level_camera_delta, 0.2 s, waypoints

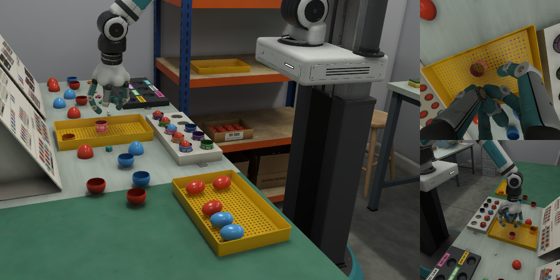R -277 446 1260, -8 99 11, 61 14 -78, 20, tips 0 29 98, 31 -10 146, 5 -12 114, -6 -11 115, -31 -10 147. Camera 527, 2 39 92, 100 -5 0

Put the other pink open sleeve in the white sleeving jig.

R472510503499502499502t500499502i500500500m487499487r513498488l500500500
